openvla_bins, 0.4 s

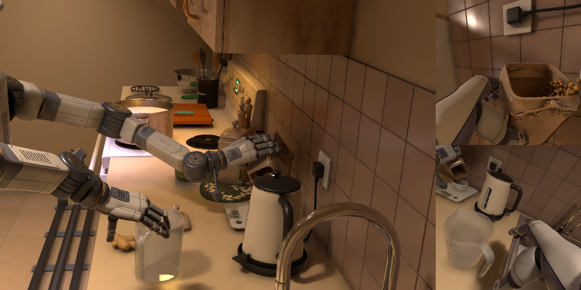R -174 188 1164, 10 81 58, 98 -19 10, 96, tips 15 -12 123, 21 106 124, 4 106 125, -13 107 122, -28 104 102. L 140 35 1648, 66 2 75, -68 44 58, 90, tips 21 1 124, 20 -108 122, 6 -99 126, -13 -99 123, -27 -96 106. Base. Camera 704, 4 -95 -30

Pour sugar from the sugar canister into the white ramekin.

128 128 128 128 128 128 255 128 128 128 128 128 128 128 128 128 128 128 128 128 128 128 128 128 128 128 128 128 199 128 128 128 128 128 128 128 128 128 128 128 128 128 128 128 128 128 128
